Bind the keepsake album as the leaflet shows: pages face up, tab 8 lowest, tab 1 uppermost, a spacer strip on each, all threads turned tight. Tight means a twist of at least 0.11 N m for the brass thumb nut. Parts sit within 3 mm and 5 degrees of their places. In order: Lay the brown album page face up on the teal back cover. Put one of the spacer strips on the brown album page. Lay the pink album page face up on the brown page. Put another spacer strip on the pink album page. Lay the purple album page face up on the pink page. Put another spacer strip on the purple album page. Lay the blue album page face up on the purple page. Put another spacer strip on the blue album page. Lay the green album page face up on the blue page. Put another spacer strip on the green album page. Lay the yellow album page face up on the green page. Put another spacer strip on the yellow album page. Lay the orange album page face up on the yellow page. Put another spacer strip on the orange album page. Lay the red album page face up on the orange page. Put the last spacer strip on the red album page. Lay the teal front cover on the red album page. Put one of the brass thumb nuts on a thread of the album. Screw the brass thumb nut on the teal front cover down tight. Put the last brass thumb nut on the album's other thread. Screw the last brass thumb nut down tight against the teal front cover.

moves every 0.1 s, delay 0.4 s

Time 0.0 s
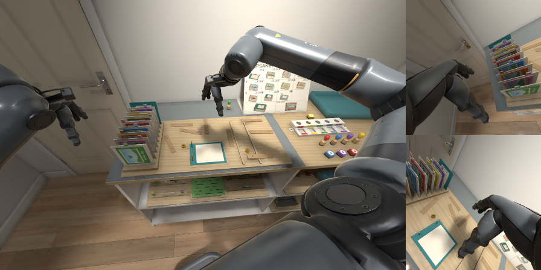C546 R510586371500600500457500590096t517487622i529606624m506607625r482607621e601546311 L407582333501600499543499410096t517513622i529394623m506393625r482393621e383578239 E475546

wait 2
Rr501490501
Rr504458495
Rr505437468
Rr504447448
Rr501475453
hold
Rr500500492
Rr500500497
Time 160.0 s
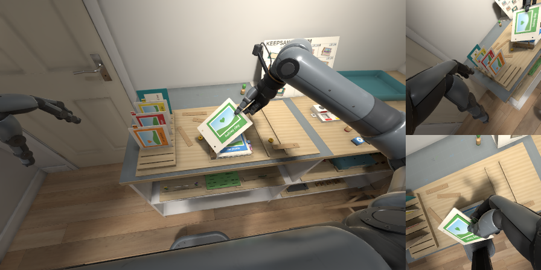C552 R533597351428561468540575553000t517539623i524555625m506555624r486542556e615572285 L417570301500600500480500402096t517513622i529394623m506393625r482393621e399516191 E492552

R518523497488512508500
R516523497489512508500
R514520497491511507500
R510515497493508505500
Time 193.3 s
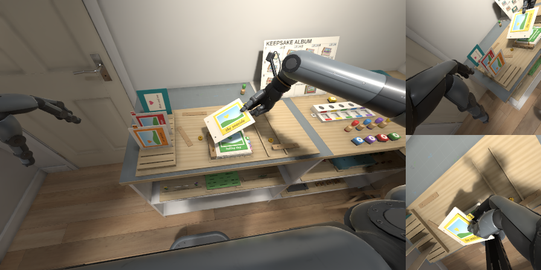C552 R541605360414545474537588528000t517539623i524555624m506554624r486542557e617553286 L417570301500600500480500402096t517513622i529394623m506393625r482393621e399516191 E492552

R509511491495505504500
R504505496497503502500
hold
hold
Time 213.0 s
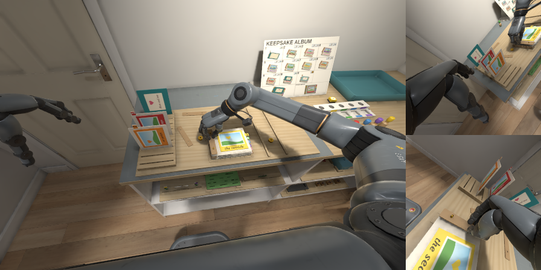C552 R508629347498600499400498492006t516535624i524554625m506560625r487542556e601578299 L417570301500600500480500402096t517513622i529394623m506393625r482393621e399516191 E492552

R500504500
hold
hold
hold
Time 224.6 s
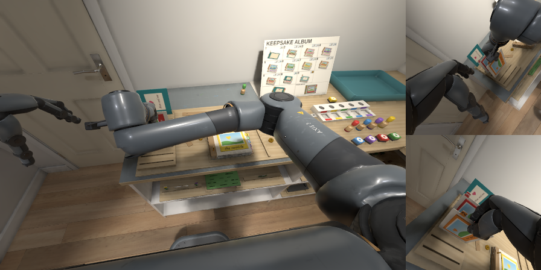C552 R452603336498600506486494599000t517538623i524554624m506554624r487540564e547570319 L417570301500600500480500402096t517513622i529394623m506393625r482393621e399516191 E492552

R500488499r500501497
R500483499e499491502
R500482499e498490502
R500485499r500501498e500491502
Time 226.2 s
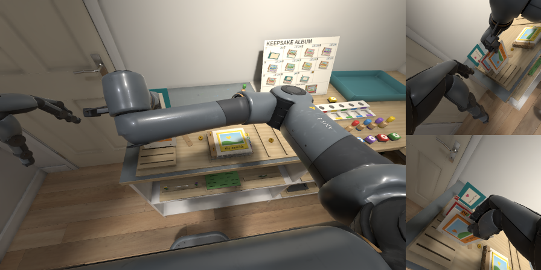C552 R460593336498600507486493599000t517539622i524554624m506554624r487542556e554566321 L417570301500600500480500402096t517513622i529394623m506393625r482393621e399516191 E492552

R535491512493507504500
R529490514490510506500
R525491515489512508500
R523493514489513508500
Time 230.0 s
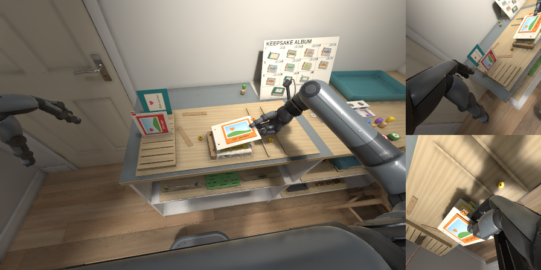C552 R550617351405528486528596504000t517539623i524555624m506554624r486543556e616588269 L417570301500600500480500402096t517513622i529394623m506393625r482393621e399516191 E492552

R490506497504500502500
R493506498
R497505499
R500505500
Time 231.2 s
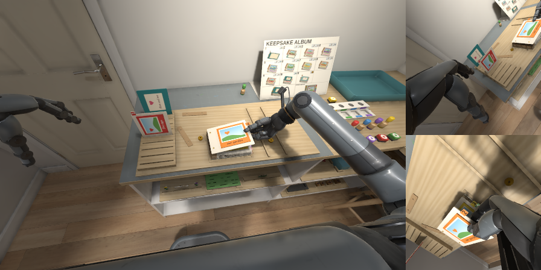C552 R546623349404526488525596510000t517539623i524555624m506554624r486543556e615591266 L417570301500600500480500402096t517513622i529394623m506393625r482393621e399516191 E492552

hold
hold
hold
hold
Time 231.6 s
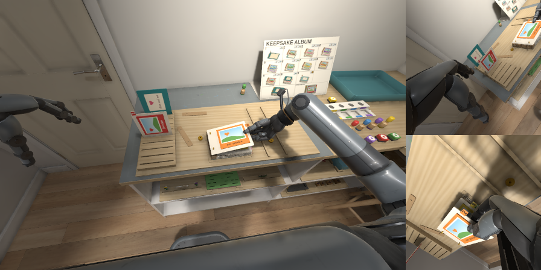C552 R546625350404526488525596510000t517539623i524555624m506554624r486543556e615592266 L417570301500600500480500402096t517513622i529394623m506393625r482393621e399516191 E492552

Rt503524489i499484493m500489494
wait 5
R500501500
hold
R500502500
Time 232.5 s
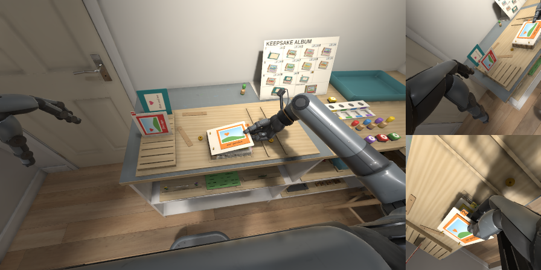C552 R546625350404526488525596510000t517539623i524554624m506554624r486543556e615592265 L417570301500600500480500402096t517513622i529394623m506393625r482393621e399516191 E492552

hold
R500501500
R500501500
hold
hold
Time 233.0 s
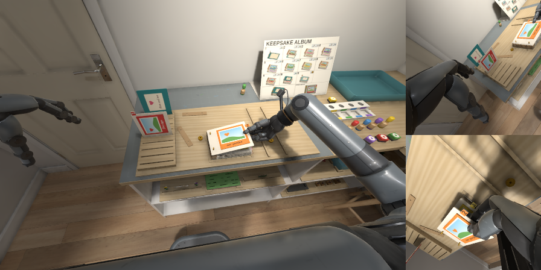C552 R546625350404526488525596510000t517539623i524554624m506554624r486543556e615592265 L417570301500600500480500402096t517513622i529394623m506393625r482393621e399516191 E492552

hold
Rt501512496i499492497m500494497
Rt499500500i500499500m500499500
Rt500499500i500501500m500501500
Rt500499500i500502500m500502500
Rt500499499i500502499m500502499
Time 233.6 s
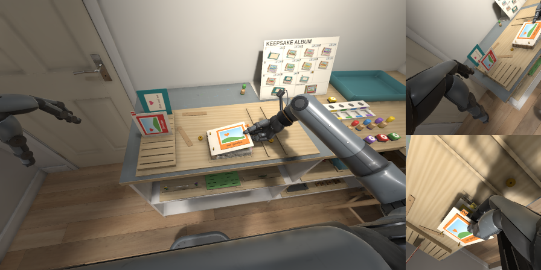C552 R546626350404526488525596510000t517539622i524554624m506554624r486543556e615592265 L417570301500600500480500402096t517513622i529394623m506393625r482393621e399516191 E492552

Rt500498500i500503500m500503500
Rt500495500i501506500m500505500r500499504
Ri500505500r500499505
Rt500497501i500503500m500503500r500499505
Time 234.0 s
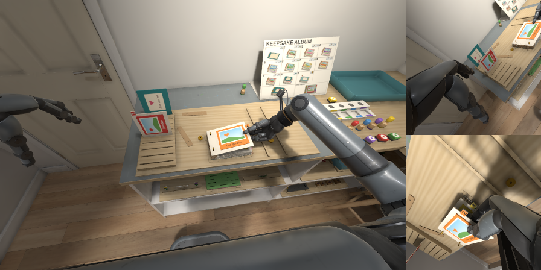C552 R546626350404526488525596510003t517536623i524556625m506556624r486543556e615592265 L417570301500600500480500402096t517513622i529394623m506393625r482393621e399516191 E492552

Rr500499505
R500500499500500498500r500499505
R501500499500500496500r500499504
R501500500500500492500
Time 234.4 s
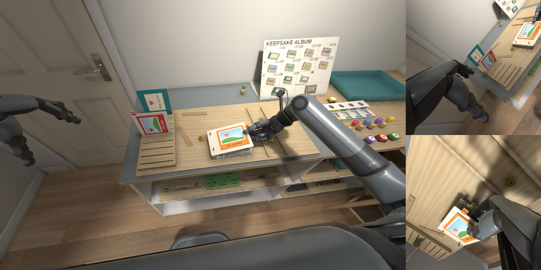C552 R546626350404526488525596510012t517533623i525562625m506561624r487542559e615592265 L417570301500600500480500402096t517513622i529394623m506393625r482393621e399516191 E492552

R501501501500500488500
R502501501499501485500r500500501
R503502500499501483500
R506501500500500483500
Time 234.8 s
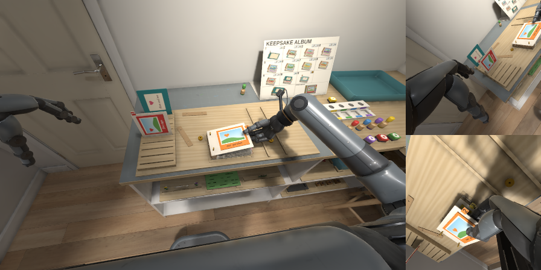C552 R546626349405530488529595510014t517531624i525563625m506562624r487541566e616591266 L417570301500600500480500402096t517513622i529394623m506393625r482393621e399516191 E492552

R510500501500500485500
R513498502501500488500
R515497502501500489500
R515492502501500488500
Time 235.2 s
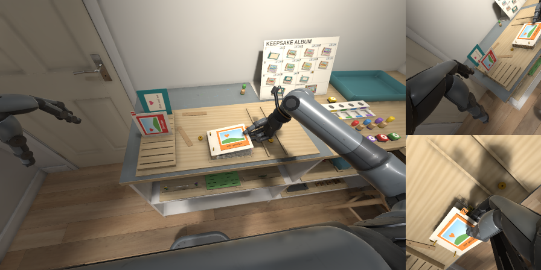C552 R547627350413548488547588509014t517531624i525563625m506562624r487541567e616587270 L417570301500600500480500402096t517513622i529394623m506393625r482393621e399516191 E492552

R513486502502500487500
R505482504503498485500
R495481508504494484500
R483485516504487484500
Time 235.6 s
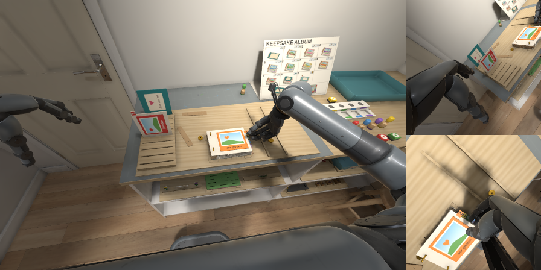C552 R553627350424564489563577509014t517531624i525563625m506562624r487541567e617583273 L417570301500600500480500402096t517513622i529394623m506393625r482393621e399516191 E492552

R471491522505481484500e477494542
R463496527506477485500e473490544
R459498530507474486500
R458499530508472488500
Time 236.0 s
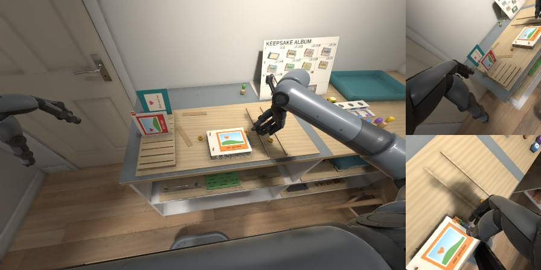C552 R556621353440579490578561515014t517531624i525563625m506562624r487541567e617578279 L417570301500600500480500402096t517513622i529394623m506393625r482393621e399516191 E492552

R457501529509472490500
R457503528510472491500
R457504528511472493500
R458504529512471494500
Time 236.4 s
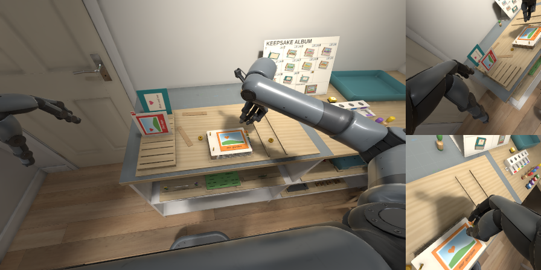C552 R539618365468593481577537551014t517531624i525563625m506562624r487541567e601575301 L417570301500600500480500402096t517513622i529394623m506393625r482393621e399516191 E492552

R458504528512471494500
R459506527511473495500
R461508527509476497500
R463511526507479498500
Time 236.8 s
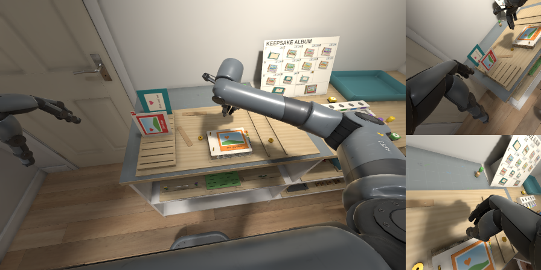C552 R524619376487598484557520580014t517531624i525563625m506562624r487541567e590575308 L417570301500600500480500402096t517513622i529394623m506393625r482393621e399516191 E492552

R465515525504483500500
R468518523502486501500
R471518521501488501500
R476515517500491501500
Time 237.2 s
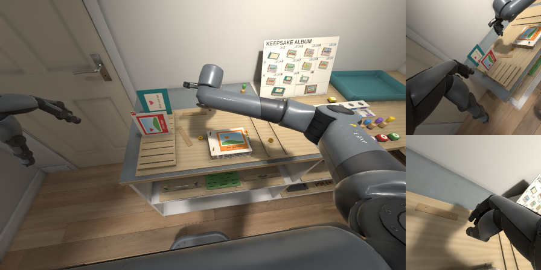C552 R507621388500600497521503598014t517531624i525562625m506562624r487541567e579575314 L417570301500600500480500402096t517513622i529394623m506393625r482393621e399516191 E492552

R483511512500494502500
R491507507500497502500
R497504503
hold
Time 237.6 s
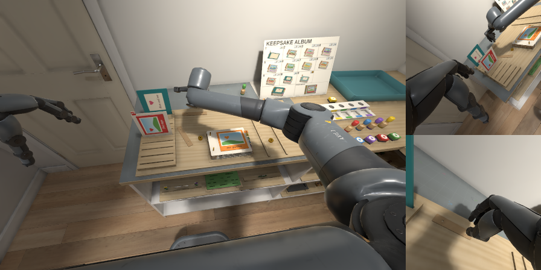C552 R491628399502600501497499600014t517531624i525563625m506562624r487541567e562576318 L417570301500600500480500402096t517513622i529394623m506393625r482393621e399516191 E492552

hold
hold
hold
R500503497t500498500i500501500m500502500
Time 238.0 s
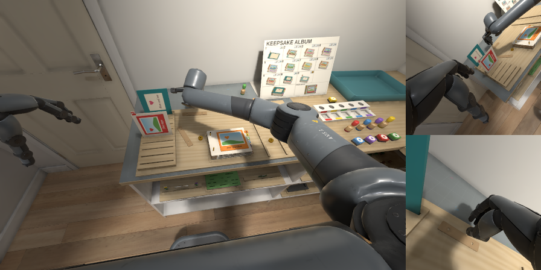C552 R487631402501600500493500600014t517531624i525562625m506562624r487541567e559576318 L417570301500600500480500402096t517513622i529394623m506393625r482393621e399516191 E492552

R500506494
R501510491
R501513490500499501500
R501513492
R501512495
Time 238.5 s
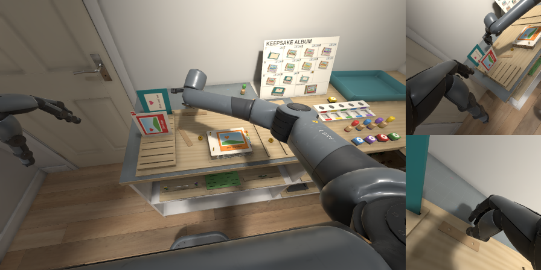C552 R487631401500600500493500600014t517531624i525563625m506562624r487541567e560577318 L417570301500600500480500402096t517513622i529394623m506393625r482393621e399516191 E492552

R501510498
R500508499e499501500
R499506500e498499501
R500503500
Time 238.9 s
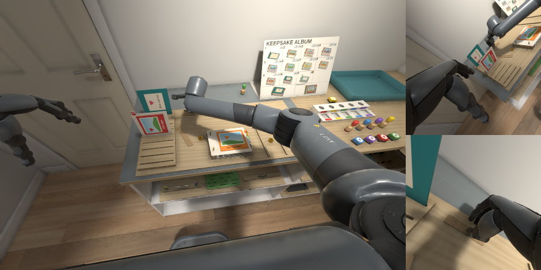C552 R487636398499600501493499600017t517530624i525563625m506564624r487541567e562580316 L417570301500600500480500402096t517513622i529394623m506393625r482393621e399516191 E492552

hold
R500503500
hold
hold
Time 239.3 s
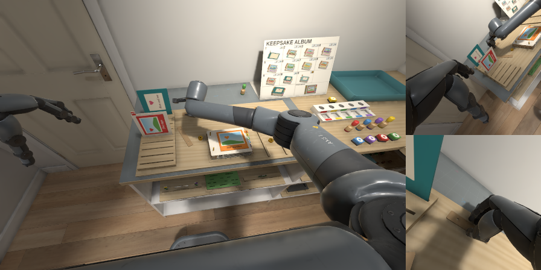C552 R488639397499600501493499600018t516529624i525563625m506564624r487541567e562580316 L417570301500600500480500402096t517513622i529394623m506393625r482393621e399516191 E492552

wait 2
Rt501504500i500497500m500498500
Rt500506500i500495500m500496500
Rm500496500
Rt501507500i499494500m500496501
Rt501507499i499494499m500496500
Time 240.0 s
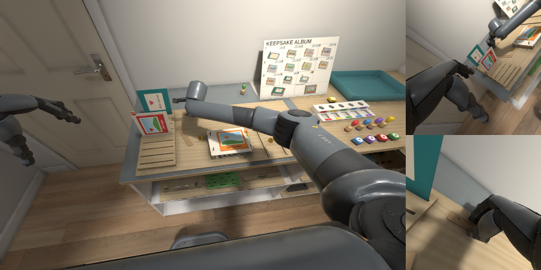C552 R488639397499600500493500600017t516530624i525563625m506564624r487541567e562580316 L417570301500600500480500402096t517513622i529394623m506393625r482393621e399516192 E492552

Rt501508499i499494500m500495500
Rt501508499i499494499m500494499
Rt501503499i500499500m500494499
Rm500493499
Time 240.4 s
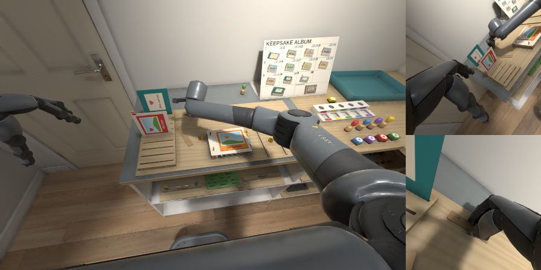C552 R487639397499600501493499600009t516533624i524558625m506560625r487541567e562580316 L417570301500600500480500402096t517513622i529394623m506393625r482393621e399516192 E492552

Rt501508498i500497499m500497498
Rt501513497i500495499m500495498r500500498
Rt502517495i499494498m500494496r500500497
Rm500493497
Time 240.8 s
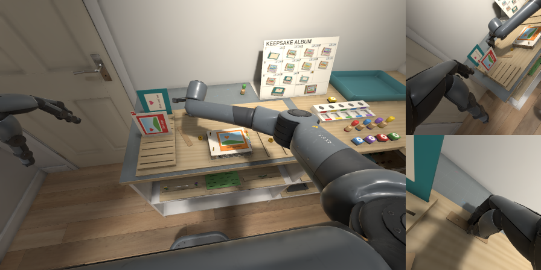C552 R487639398499600501493499600006t516533625i524554625m506557626r487541567e562580316 L417570301500600500480500402096t517513622i529394623m506393625r482393621e399516191 E492552

Rr500500497
Rr500500497
R501502499
R501499499r500500497
R501494500
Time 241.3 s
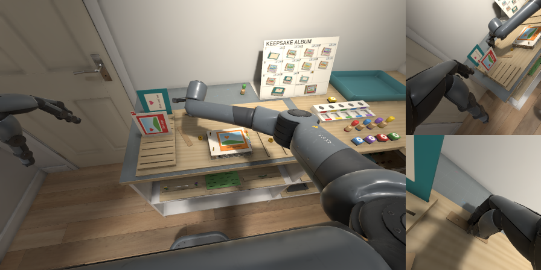C552 R487639397499600501493499600005t516534625i524554625m506558625r487541564e562580316 L417570301500600500480500402096t517513622i529394623m506393625r482393621e399516192 E492552

R500489500
R500488500r500501497
R500492500
R500496500
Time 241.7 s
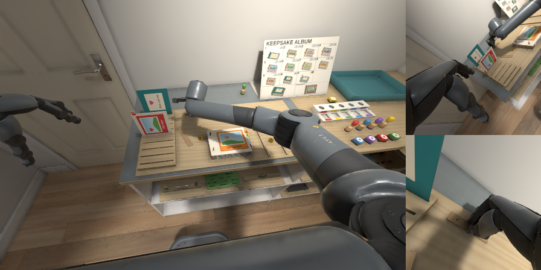C552 R488639397499600500493500600005t516534625i524554625m506558626r487541561e562580316 L417570301500600500480500402096t517513622i529394623m506393625r482393621e399516191 E492552

hold
Rr500501499
hold
R501499499
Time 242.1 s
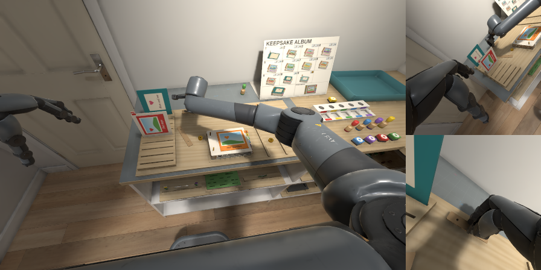C552 R488635397499600501493499600005t516534624i524554625m506558626r487542557e563579317 L417570301500600500480500402096t517513622i529394623m506393625r482393621e399516191 E492552

R503496495500496500500
R506491490500490500500
R511483482500482500500
R516476475499475500500
R518474471499471500500e546481490
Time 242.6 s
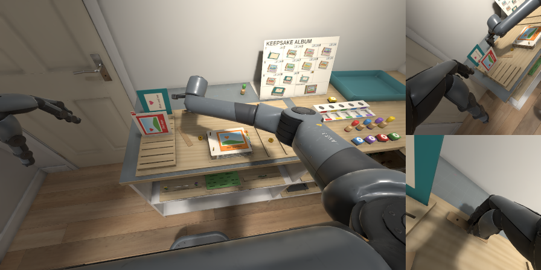C552 R488634397499600501492499600005t516534624i524554625m506558626r486543556e563579317 L417570301500600500480500402096t517513622i529394623m506393625r482393621e399516191 E492552

R519477469499469500500e544477488
R519483469499468500500e540477486
R518491469499467500500
R518498469498467500500
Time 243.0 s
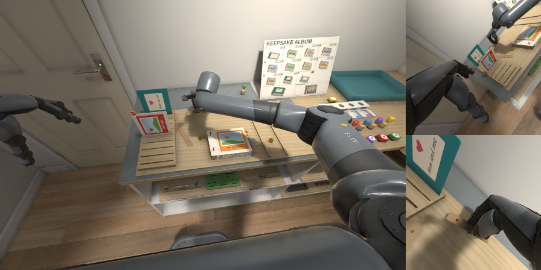C552 R493626388500600501463499593003t516536624i524552624m506559626r486543556e576576315 L417570301500600500480500402096t517513622i529394623m506393625r482393621e399516191 E492552

R519501469498468500500
R519502470499468501500
R519503469499468501500
R519503468499470500500
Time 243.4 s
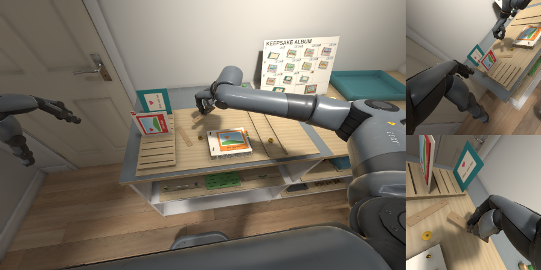C552 R501620375500600501425499566001t516537624i524549623m506561627r486543556e594567309 L417570301500600500480500402096t517513622i529394623m506393625r482393621e399516191 E492552

R520503467498472500500
R519504467498476500500
R519505469499480500500
R515503476499485500500
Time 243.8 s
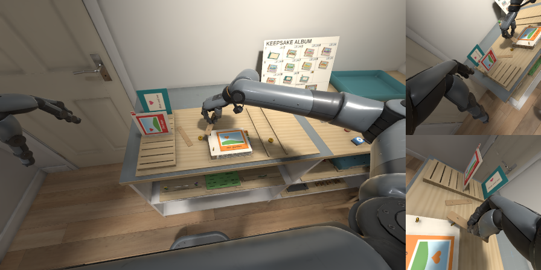C552 R511622360500600501402500520001t516537624i524549623m506561627r486543556e604561301 L417570301500600500480500402096t517513622i529394623m506393625r482393621e399516191 E492552

R510502484499490500500
R505502492
hold
hold
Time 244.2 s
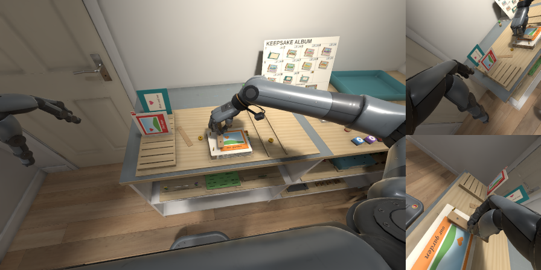C552 R518624348500600501400500492001t516537624i524549623m506561627r486543556e609561297 L417570301500600500480500402096t517513622i529394623m506393625r482393621e399516191 E492552

hold
hold
R495499500498499502500
R490499500497499504500
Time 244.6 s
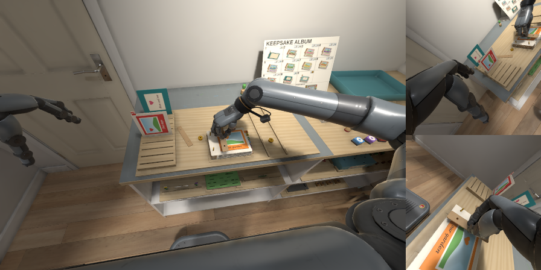C552 R520624345500600500401500486001t516537624i524549623m506561627r486543556e611560295 L417570301500600500480500402096t517513622i529394623m506393625r482393621e399516191 E492552

R484500500496499506500e493506507
R481500500496499506500e492506508
R483500499497499505500
R488501498
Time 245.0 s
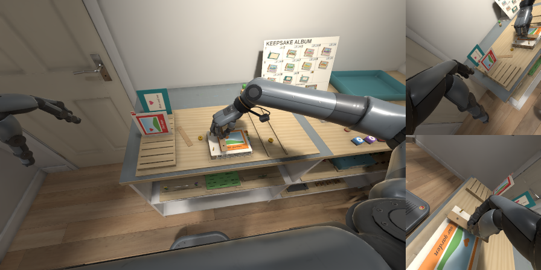C552 R518624345498600498401498485001t516537624i524549623m506561627r486543556e610561296 L417570301500600500480500402096t517513622i529394623m506393625r482393621e399516191 E492552

R493501499
R496501499
R499501500
R500501500
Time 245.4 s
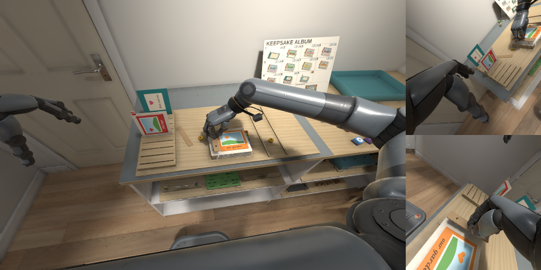C552 R511624345491599493402490484001t516537624i524549623m506561627r486543556e607563299 L417570301500600500480500402096t517513622i529394623m506393625r482393621e399516191 E492552

hold
hold
hold
hold
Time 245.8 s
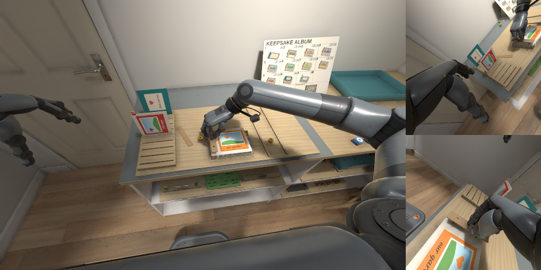C552 R510624345490599493402489484001t516537624i524549623m506561627r486543556e606564299 L417570301500600500480500402096t517513622i529394623m506393625r482393621e399516191 E492552

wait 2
R500501499
R500503499
R500504499
R500504500
R500505500
R500505500
R500504500
